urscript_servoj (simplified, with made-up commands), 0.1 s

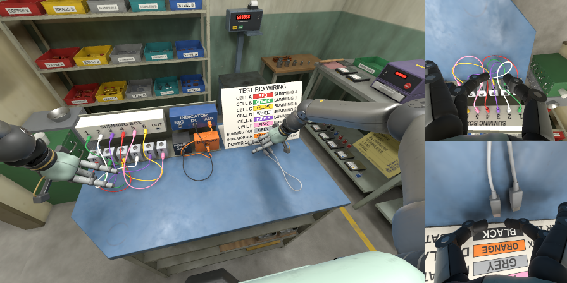R joints 92 51 -123 72 -38 11 19, 661 -409 866, 31 16 -94, -17 98 11, 27, tips 0 -23 129, 23 102 129, 0 21 131, -23 102 129. L joints 112 69 -110 120 -77 0 41, 491 340 1036, 21 -4 -98, 17 98 -1, 24, tips 0 22 144, 23 -101 131, 0 -20 147, -23 -102 129. Torso joints 788. Base. Camera 134 -16 1515, 68 -13 -72, -19 -98 0
right: servoj([1.5994, 0.8906, -2.1530, 1.2522, -0.6694, 0.1979, 0.3248])
right: rq_move(201)
right: set_thumb([0.000, -0.023, 0.129])
right: set_index([0.023, 0.102, 0.129])
right: set_middle([0.000, 0.021, 0.131])
right: set_ring([-0.023, 0.102, 0.129])
left: servoj([1.9592, 1.1983, -1.9138, 2.0930, -1.3485, -0.0070, 0.7108])
left: rq_move(206)
left: set_thumb([0.000, 0.022, 0.144])
left: set_index([0.023, -0.101, 0.131])
left: set_middle([0.000, -0.020, 0.147])
left: set_ring([-0.023, -0.102, 0.129])
set_torso([0.788])
set_base([0.000, 0.000, 0.0000])

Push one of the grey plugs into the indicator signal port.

right: servoj([1.5936, 0.9249, -2.1511, 1.2993, -0.6542, 0.1655, 0.3211])
right: rq_move(200)
right: set_middle([0.000, 0.022, 0.131])
right: set_ring([-0.023, 0.103, 0.129])
left: servoj([1.9601, 1.1993, -1.9134, 2.0960, -1.3496, -0.0075, 0.7128])
left: rq_move(205)
left: set_thumb([0.000, 0.023, 0.145])
left: set_index([0.023, -0.103, 0.129])
left: set_ring([-0.023, -0.102, 0.130])
set_base([0.000, 0.000, 0.0002])
